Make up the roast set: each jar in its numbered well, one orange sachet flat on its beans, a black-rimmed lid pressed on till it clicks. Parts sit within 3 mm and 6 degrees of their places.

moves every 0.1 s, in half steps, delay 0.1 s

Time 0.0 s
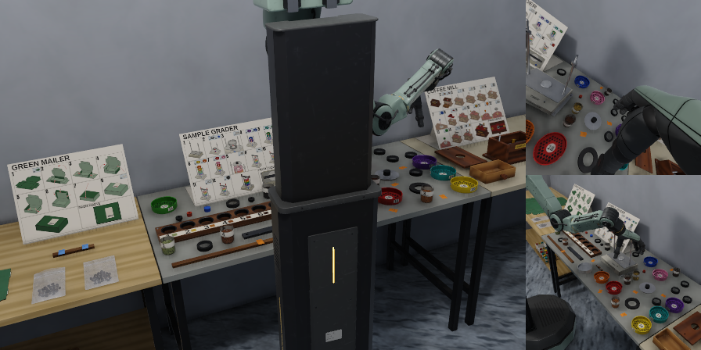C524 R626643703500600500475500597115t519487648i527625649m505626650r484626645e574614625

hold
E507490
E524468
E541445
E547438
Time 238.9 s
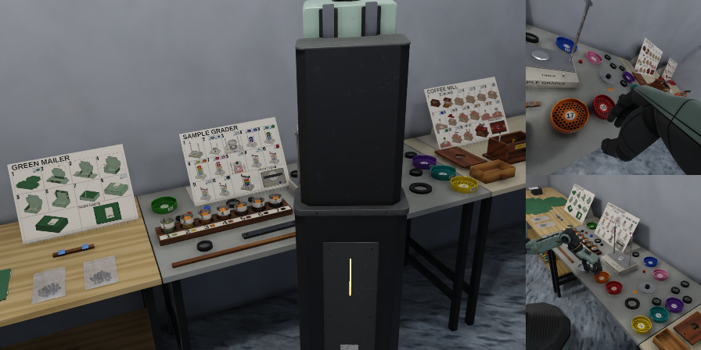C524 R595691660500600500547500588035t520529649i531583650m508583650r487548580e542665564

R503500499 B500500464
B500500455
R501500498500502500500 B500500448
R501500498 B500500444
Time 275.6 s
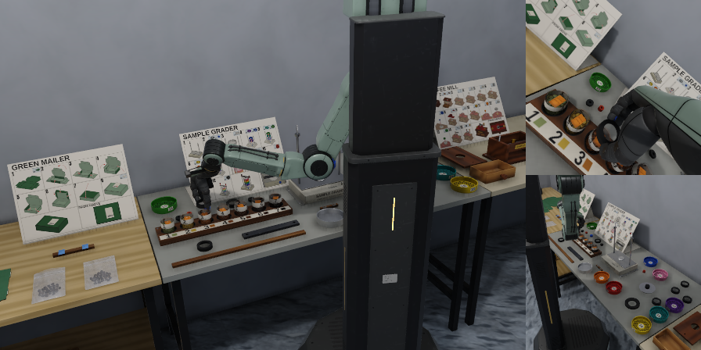C524 R429696661500600501453499588046t520520649i531586650m508586650r487552567e532655638

R502528501
R500530503
R500522503
R500516500
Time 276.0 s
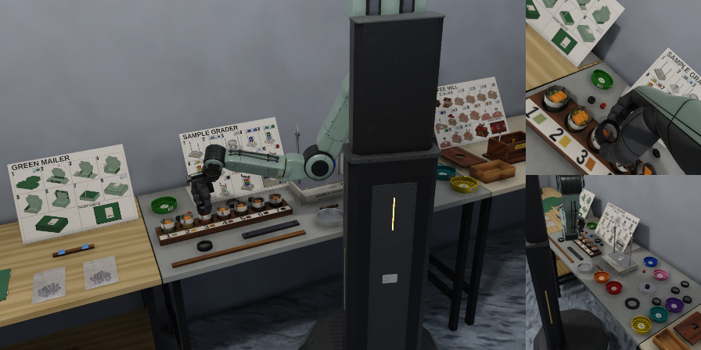C524 R430702661500600501453499588046t520520649i531586650m508586650r487552567e533655638

R501512498
R500512500
R500512500
hold
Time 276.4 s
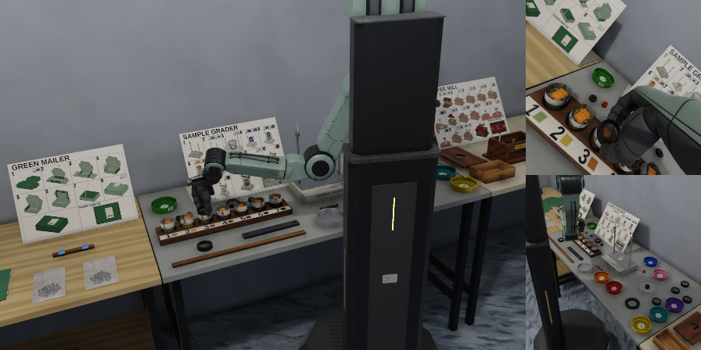C524 R429704661500600501453499588046t519520649i531586650m508586650r487552567e533655638

hold
R500512500t502520497i498490498m499490497r500500501
Rt504531493i498485496m499485495
R503520500t504536491i498483496m499483495
R503528500t504537490i498482495m500482494
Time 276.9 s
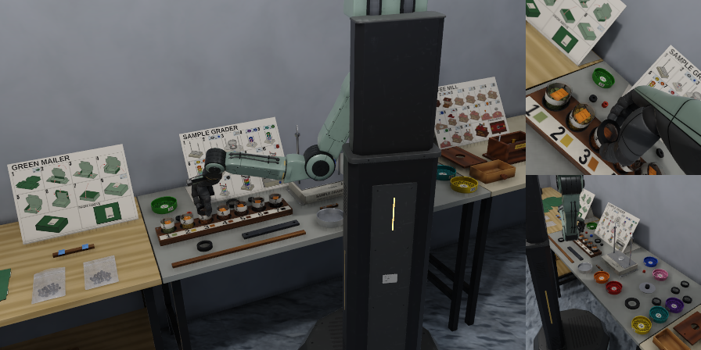C524 R429704661499600501453499588045t519521648i531585650m507585649r487552568e533655638

R503526500t503537490
Rr500500499
hold
R503522500
R503512500
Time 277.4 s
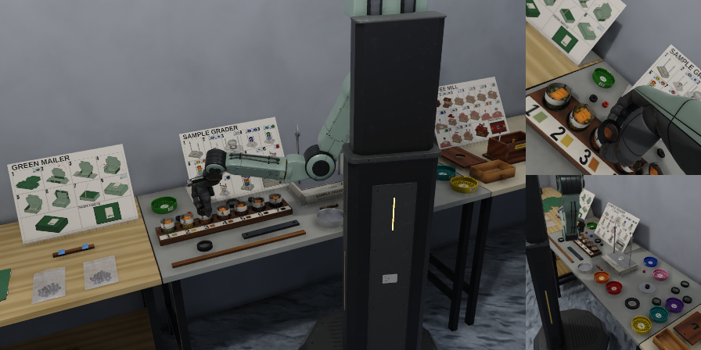C524 R429705661499600501453499588045t519521648i531585649m508585649r487552567e533655638

R503502500
R503486500
R503474500
R500478500
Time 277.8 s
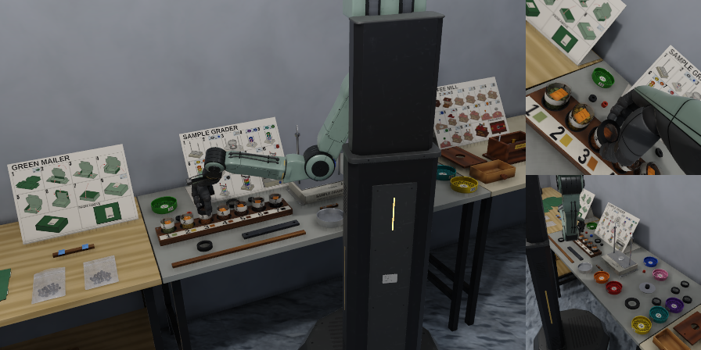C524 R430703661500600501453499588045t519521648i531585649m508585649r487552567e534655638

hold
R500498500
hold
hold
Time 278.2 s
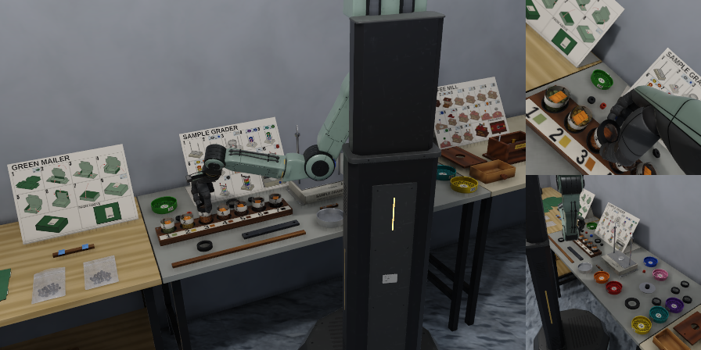C524 R430701661500600501453499588045t519521648i531585649m508585649r487552567e533655638

R502512501500496500500
R502522501500492500500
R502522501
R500514500
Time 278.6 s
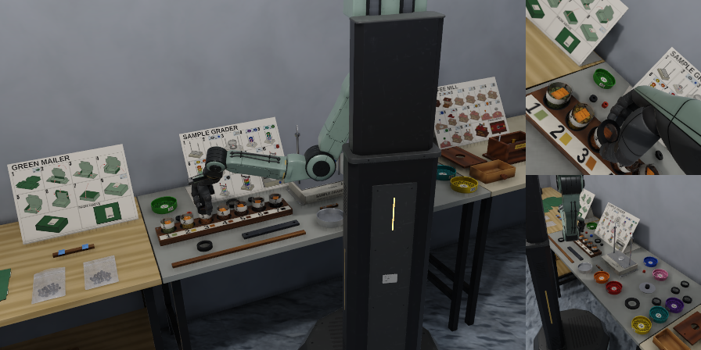C524 R430704661500600501450499587045t519521648i531585649m508585649r487552567e534656639

R501506498
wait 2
Rt503529494i498487497m500487496
Rt501510499i499495499m500495499
Rt500499500i500501500m500501500
hold
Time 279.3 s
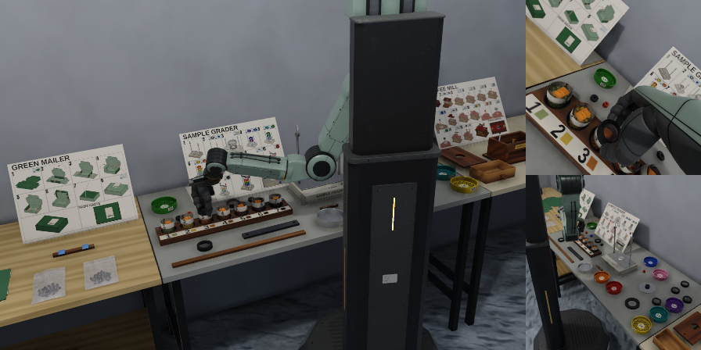C524 R430704661500600501450499587046t519520649i531585649m508585649r487552567e534656639

R501506498i500501500
Rt500500499m500501500
Rt500498500i500503500m500503500
Rt500495500i500507500m500508500r500498504
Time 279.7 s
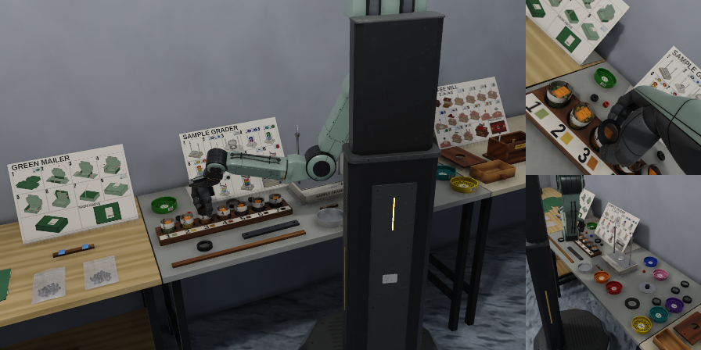C524 R430705661500600501450499587050t519518648i531587650m508587649r487552567e534656639

Rt500493500i500511500m500511500r500497507
Rt501493500i500511500m500512500r500497508
Rt501492500i500511500m500511500r500499507
Ri499508500r500500505
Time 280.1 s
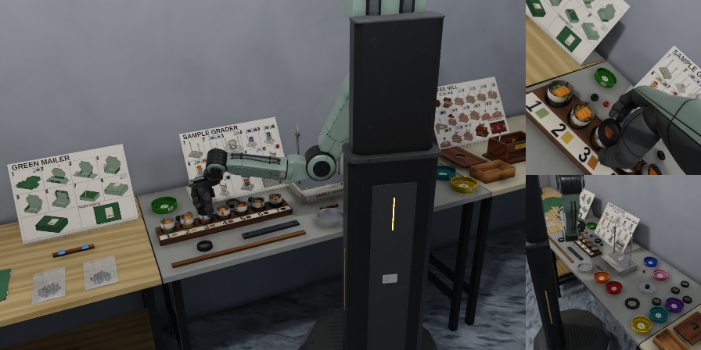C524 R430705661500600501450499587068t519511648i531598650m508599649r487549574e535656639

Rr500500503
Rr500500502
hold
hold
R500496500
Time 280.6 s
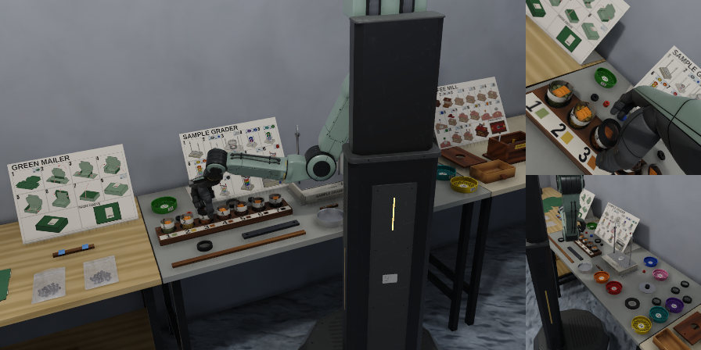C524 R430705661500600501450499587081t520506648i530606650m508606649r487548579e535656639

R500478500500498500500
R501458496500496500500
R503454484500492500500
R503462466500486500500
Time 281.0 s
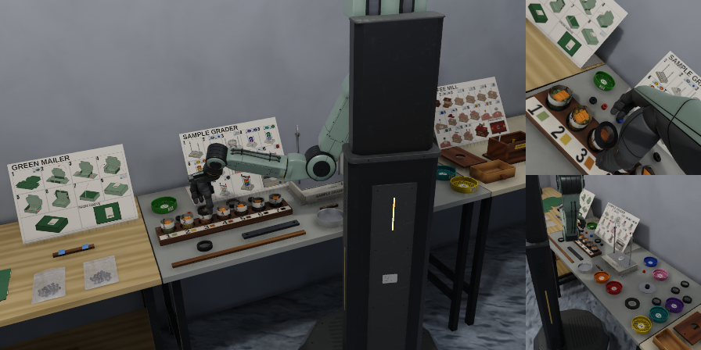C524 R430699660499600501448499586081t520506648i530606650m508606649r487549580e535656639

R505478441500482500500
R506494421498478499500
R506514411498476499500
R506526409500478500500
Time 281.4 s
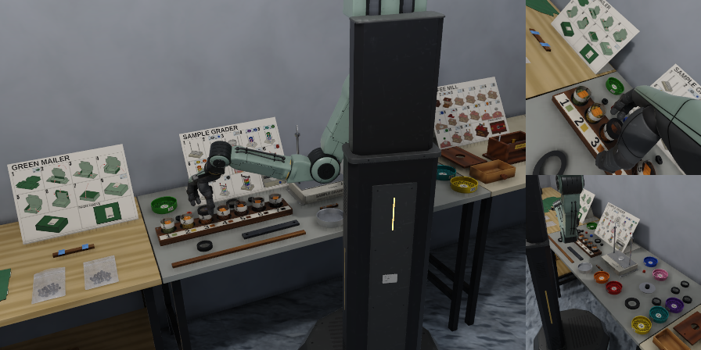C524 R431695646500600500436499577081t520506648i530606650m508606649r487549580e537657636

R505532416500480500500
R505528429500482500500
R505522447499486502500
R503516466497490500500
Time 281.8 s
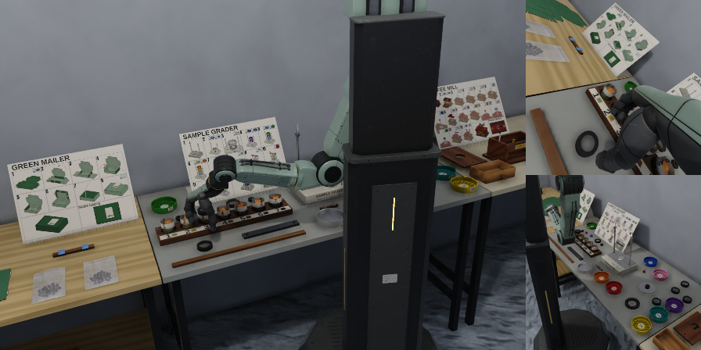C524 R432702628500600501425499567081t520506648i530606650m508606649r487549580e540658631

R501508483
hold
R500500500500500500500
hold
R500502500t500504500i500497500m500498500
R500522500t500507500i500494500m500495500
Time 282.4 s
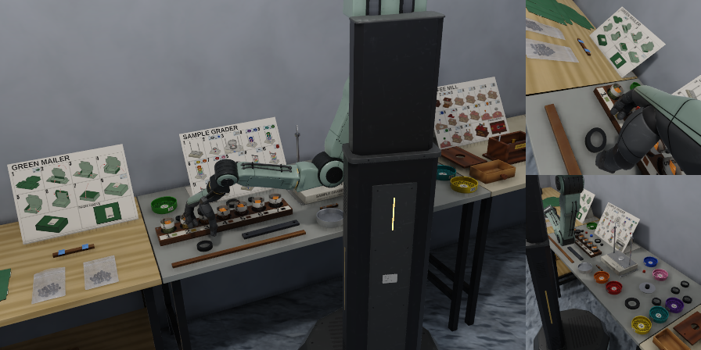C524 R432703625500600501423499564081t520506648i530606650m508606649r487549580e541658630

R498544499t500507500
R498552499t500506500i500494500m500495500
R500550497t500505500i500495500m500495500
R501542498t500504500i500495500m500495500
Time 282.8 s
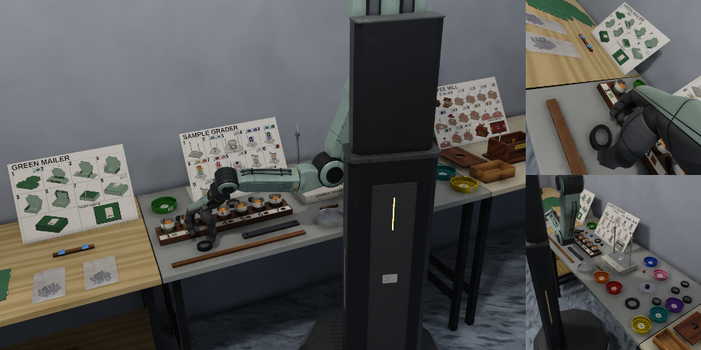C524 R432711625500600501423500564068t520513648i530600650m508600650r487549580e541658630

R500530500t500504500i500495500m500495500
R500518500t500504500i500495500m500495500
R500510500t500504500i500495500m500495500
Rt499503500i500496500m500495500
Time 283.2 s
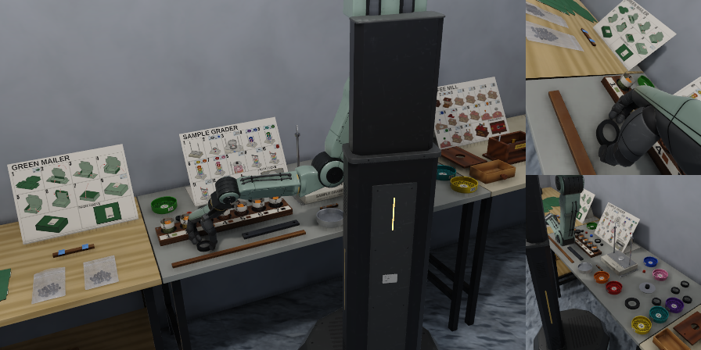C524 R432719625500600500423500564056t520518648i530593650m508594650r487549580e541658630

R502502501t499504500i500496500m500496500
Ri500496500m500496500
Rt500500501i500501500m501500500
Rt500506500i500498500m500498500r500500499
Rt500512498i500495499m500495498r500500496
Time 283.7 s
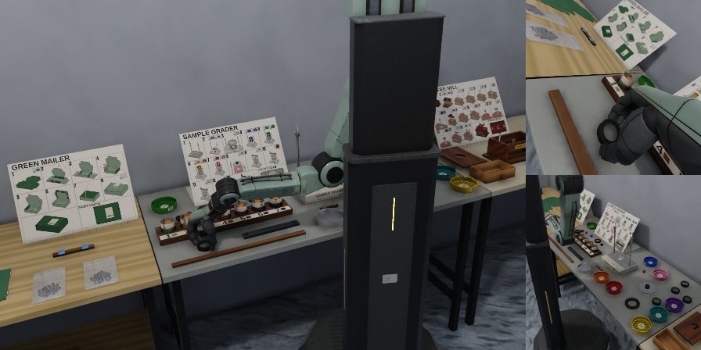C524 R432719625500600500423500564050t520520649i530590650m508590650r487549580e541658630

R500502500t501515497i500493499m500493498
Rr500500496
Rt501516498i499492499m500492499r500500497
Rt501515498r500500497
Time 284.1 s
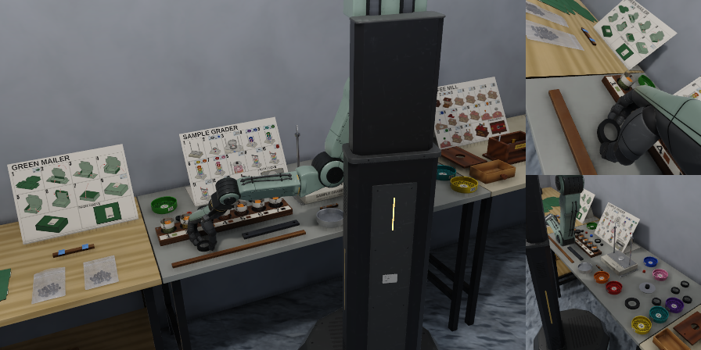C524 R432719625500600500423500564047t520522648i531588650m508589649r487549575e541658630

R500498500m500492498r500501497
R496478502r500501497
R489456507500502500500
R472444518500504500500r500501497
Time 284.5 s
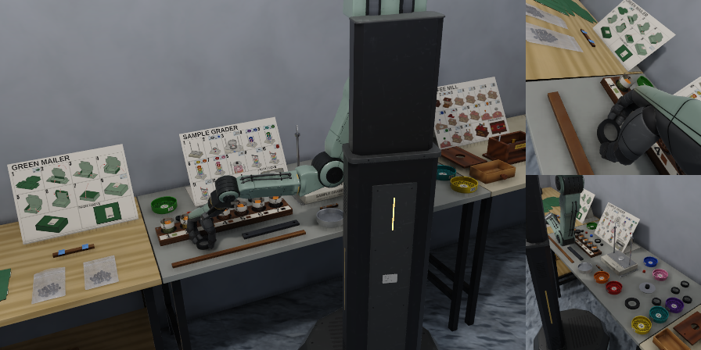C524 R431716625500600500423499564047t520522649i531588650m508588650r487550571e541658630

R453440531500504500500
R437442541500506500500
R428448546500508500500r500501499
R422458550500508500500
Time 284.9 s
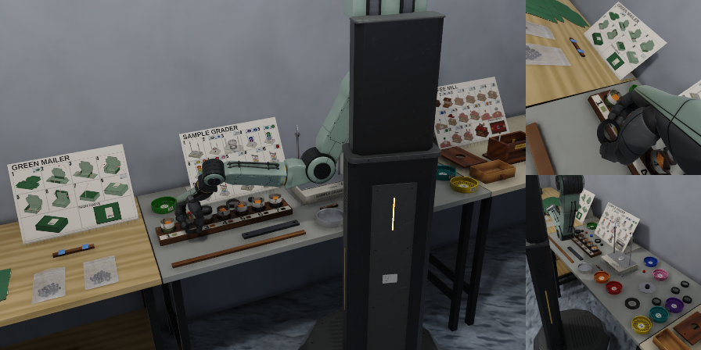C524 R420703632500600500426500567047t520522649i531588650m508588650r487550568e532654631

R420468553502508501500
R425478549502508501500
R434486544502508501500
R452492533502506501500
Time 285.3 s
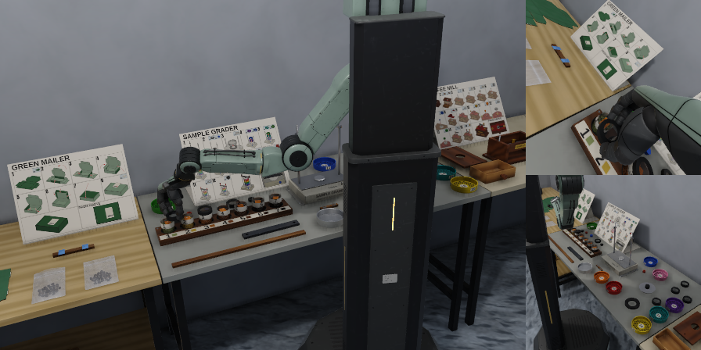C524 R403697644500600500431500572047t520522649i531588650m508588650r487551568e515643633

R468496523
R485498511
hold
R501500498499500502500
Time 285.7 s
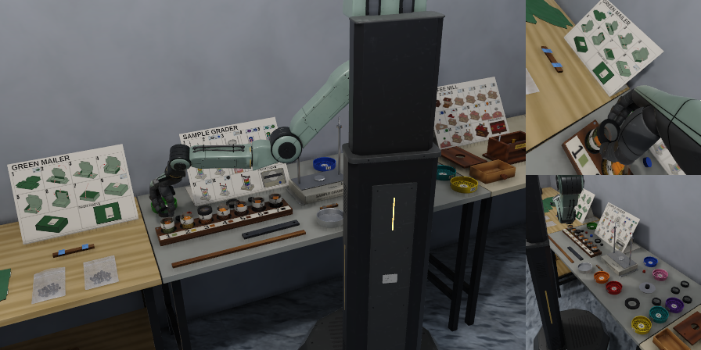C524 R397696648500600501432499573047t520522649i531588650m508588650r487551568e507636634

hold
hold
R499514502
R497528503
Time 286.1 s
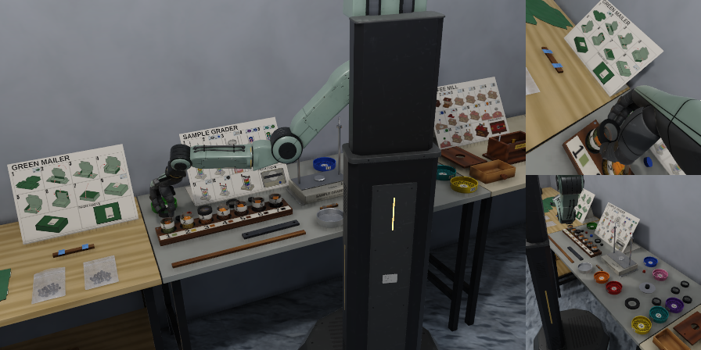C524 R397697648500600500432500573047t520522649i531588650m508588650r487551568e507636635

R499528502
R500522500t502516498
R500516500
R500514500
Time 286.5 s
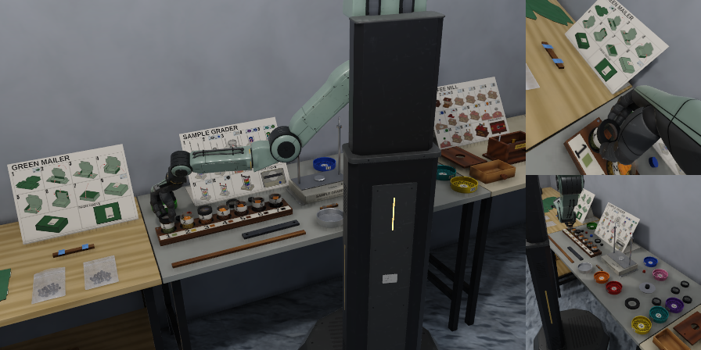C524 R397703648500600500432500573047t520522649i531588650m508588650r487551568e506636635

R500512500
R500512500
hold
hold
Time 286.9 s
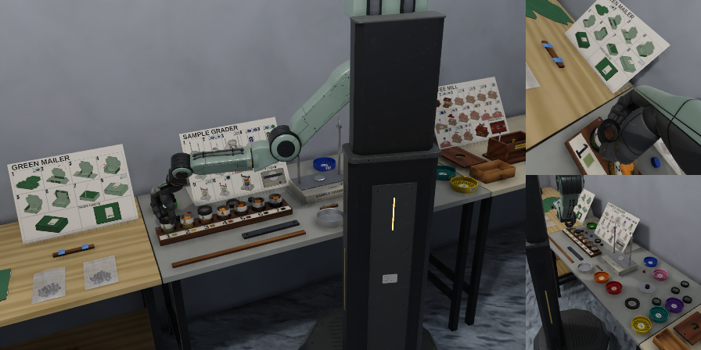C524 R396704648499600500432499573047t520522649i531587650m508588649r487551568e505635635

R501512498t502520496i499491498m500491498
R501514498t503532492i498486497m499486496
R503520500t504536490i498484496m499484495
R503526500t504536490
R503526500i498483496
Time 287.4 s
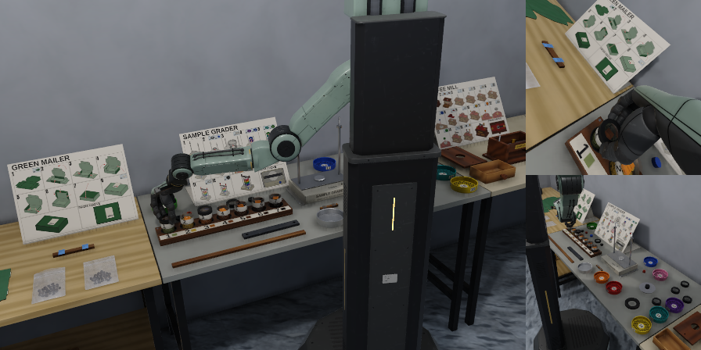C524 R396704648499600500432499573045t520522649i530587649m507587649r487551568e505635635

R502526501t503536490
hold
R503522500
R503512500
R502502501
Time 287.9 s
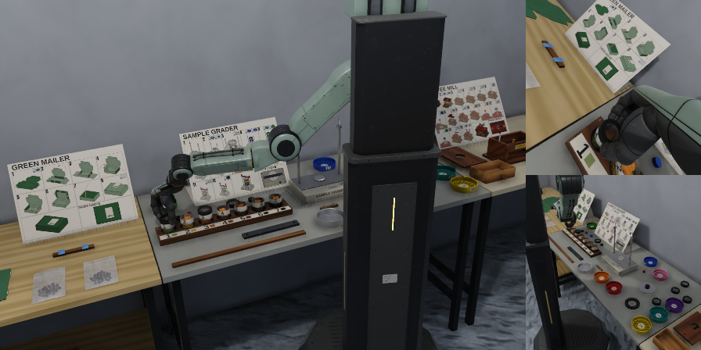C524 R396705648499600500432499573045t519522648i530586649m507587649r487551568e505635635

R502486501
R503474500
R501478498
hold
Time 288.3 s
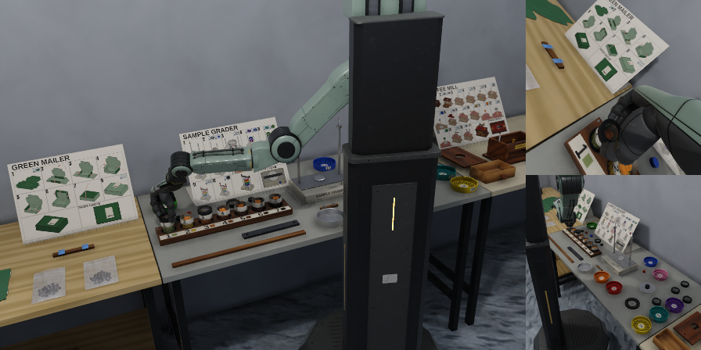C524 R396702648500600500432500573045t519523648i530587649m507587649r487551568e506636635

R500498500
hold
hold
hold
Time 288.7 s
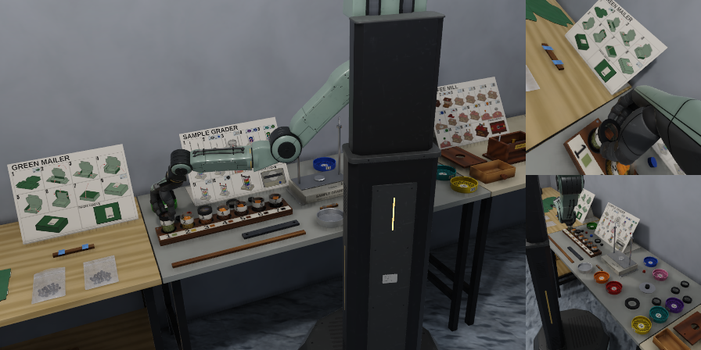C524 R397701648500600500432500573045t519523648i530587649m507587649r487551568e506636635

R499510502500504500500
R497522500500506500500
R497522500
R498512499
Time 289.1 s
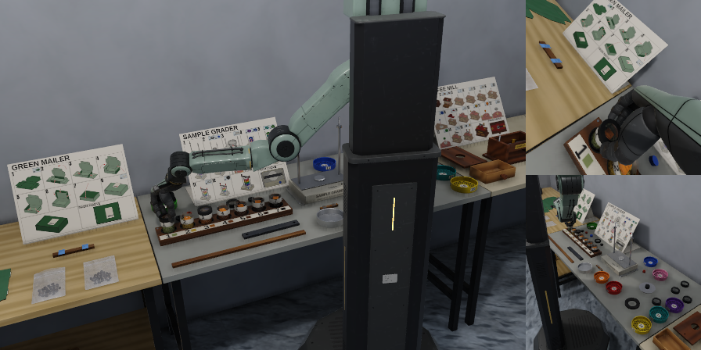C524 R396703648500600500434500575045t519523648i530587649m507587649r487551568e505634634

R500506500
hold
hold
Rt503527494i499487498m501487497
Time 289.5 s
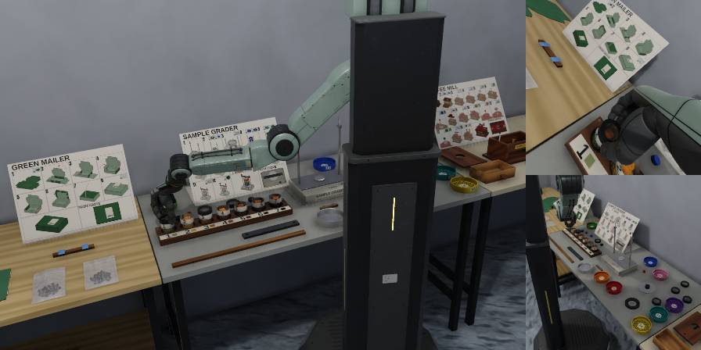C524 R396704648500600500434499575045t519522648i530587649m507587649r487551568e504634634

Rt501509499i500496499m500496499
Rt500499500i500501500m499500500
Rm500501500
Ri500501500m500501500
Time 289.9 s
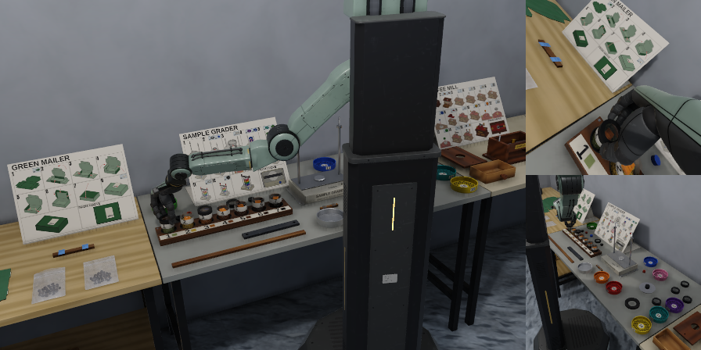C524 R396705648500600500434499575049t519520649i531587649m506588649r487551568e504634634

Rt501501500i500501500m500501500
Rt501498500i500503500m500503500
Rt501495500i500507500m500508500r500499503
Rt501491499i500510500m501511500r500498507
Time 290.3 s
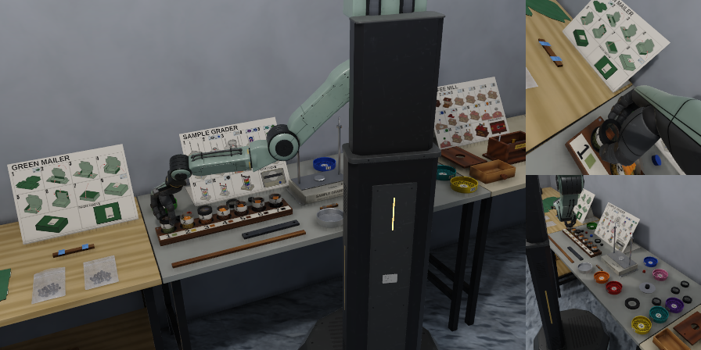C524 R396705648500600500434500575051t519519649i531589650m507590649r487551568e504634634

Rt500491500i500511500m501511500r500497508
Rt500491500i500511500m501510500r500499507
Rr500500505
Rr500500503
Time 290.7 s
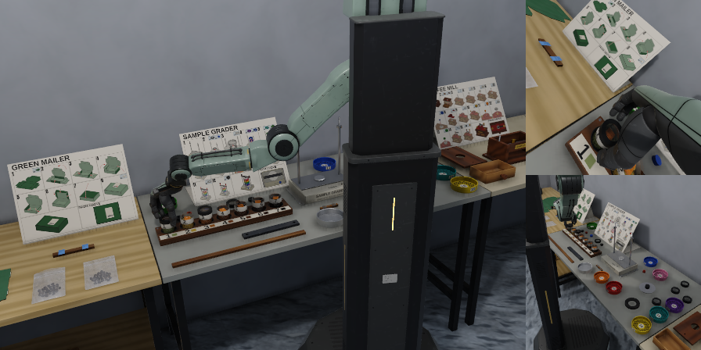C524 R396705648500600500434500575075t519509648i531602650m508603649r487548576e504634634

hold
R500496500
R502476501500498500500
R505458504500496500500
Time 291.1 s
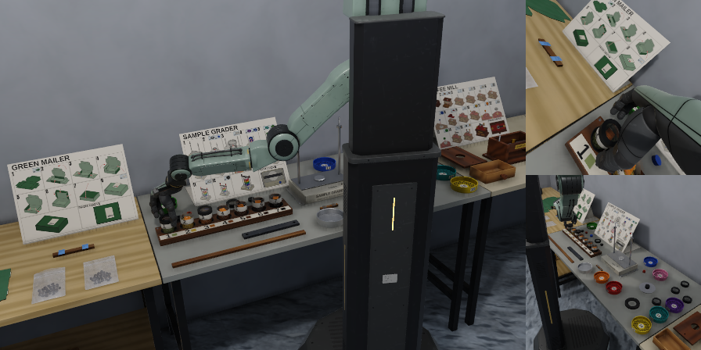C524 R396705648500600500434500575081t520506648i531606650m508606649r487548579e504634634

R517452517500490500500
R533458530500482500500
R547468544500478500500
R557478553500476500500
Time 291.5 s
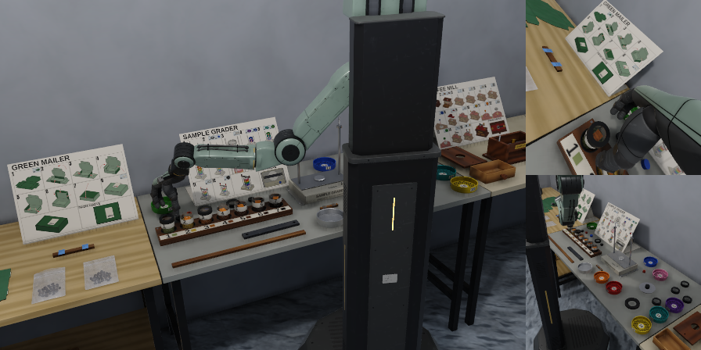C524 R400695651499600500428499570081t520506648i531606650m508607649r487548579e511641637

R567488561498474499500
R573496569500472497500
R576502574501470498500
R578506572500468500500
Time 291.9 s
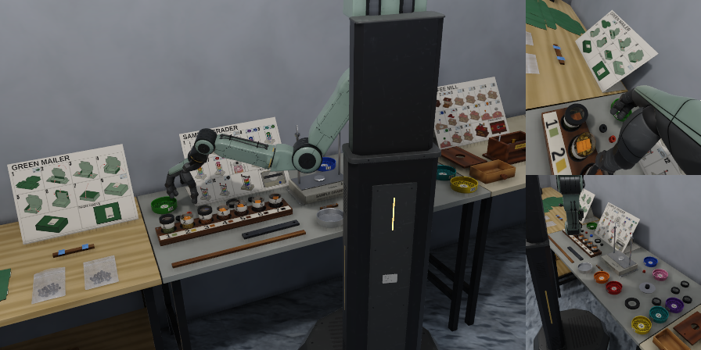C524 R416692667499600501414499551081t520506648i531606650m508607649r487548579e531654646

R578512572498470499500
R578516572498470499500
R576522571498470499500
R575526570500472500500
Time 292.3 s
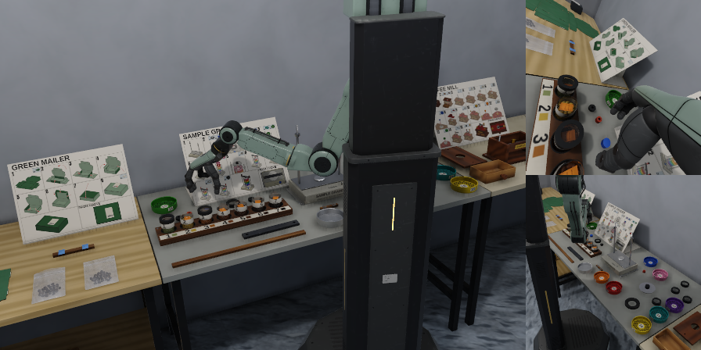C524 R431694681499600500405499532081t520506648i531606650m508607649r487548579e542658651

R571528565501474498500
R562530557501476498500
R548528545500480500500
R534522531498486499500
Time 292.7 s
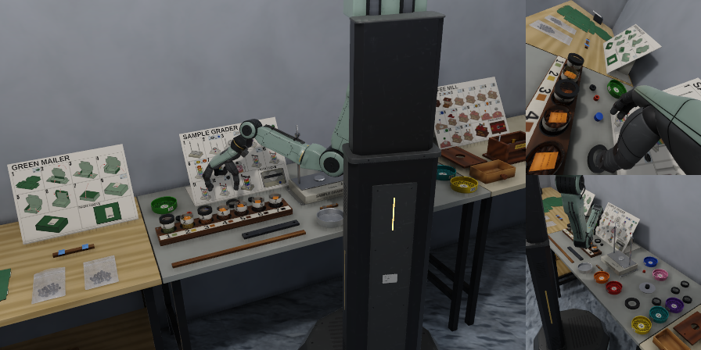C524 R447700695499600500401499512081t520506648i531606650m508607649r487548579e551661655

R519512518500492497500
R506506508501496498500
R502502501
hold
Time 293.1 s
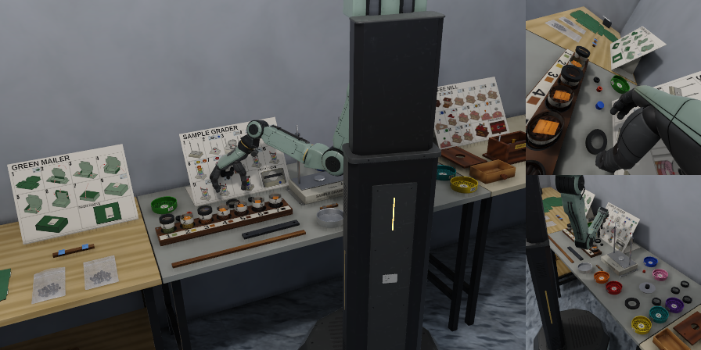C524 R452703699499600500400499504081t520506648i531606650m508607649r487548579e553661656

hold
R503522500t500505500i500495500m500496500
R504546501t500507500i500494500m500495500
R503554500i500494500m500495500
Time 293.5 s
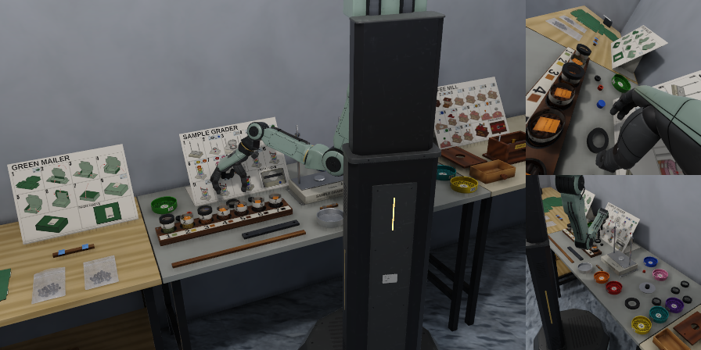C524 R452707699500600500400500504076t520508648i531603650m508604649r487548579e553661656

R500552500t500505500i500494500m500495500
R500542500t500505500i500494500m500495500
R503528500t500505500i500495500m500495500
R503518500t500504500i500495500m500495500
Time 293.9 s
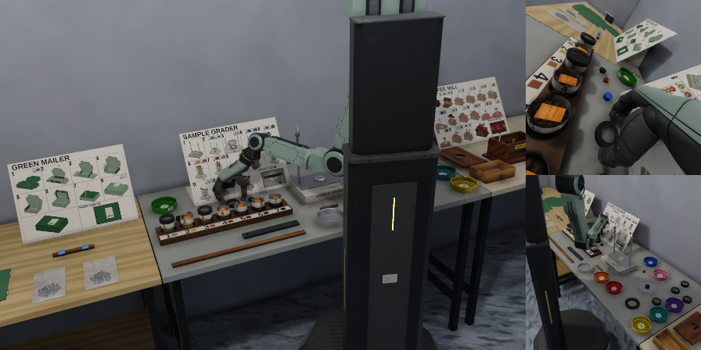C524 R452717700500600500400500504062t520515648i531595650m508598649r487548579e554661656

R500512500t500504500i500495500m500496500
Rt500504500i500495500m500496500
Rt500504500i500496500m500496500
Rt500504500i500496500m500496500
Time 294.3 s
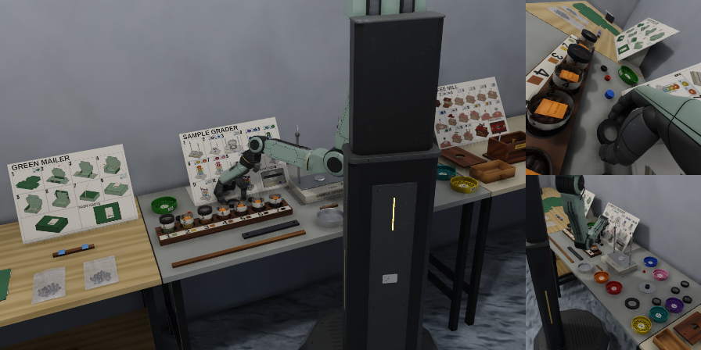C524 R452719700500600500400500504053t520519648i531590650m508592649r487548579e554661656

Rt500499500i500501500m500496500
Rm500496500
Rt500501500i499500500m500501500
Rt500508500i500496500m500499500r500500499
